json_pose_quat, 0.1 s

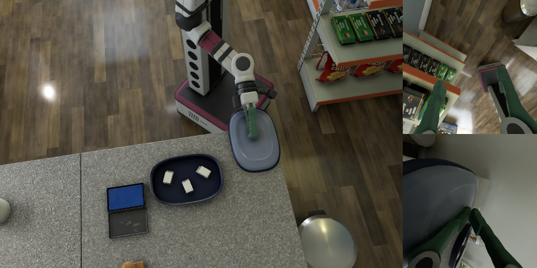R 381 -407 34, 66 -65 -37, 26 -26 93, 0. L 562 212 126, 0 0 -100, 0 -100 0, 100. Camera 539 -814 997, -27 30 -91, 80 60 -4
{"right": {"position": [0.381, -0.407, 0.034], "rotation": [0.519, 0.764, 0.316, 0.218], "gripper": 0.000}, "left": {"position": [0.562, 0.212, 0.126], "rotation": [0.000, 1.000, 0.001, 0.000], "gripper": 0.100}}

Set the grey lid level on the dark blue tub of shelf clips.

{"right": {"position": [0.378, -0.405, 0.032], "rotation": [0.516, 0.766, 0.316, 0.217], "gripper": 0.001}}
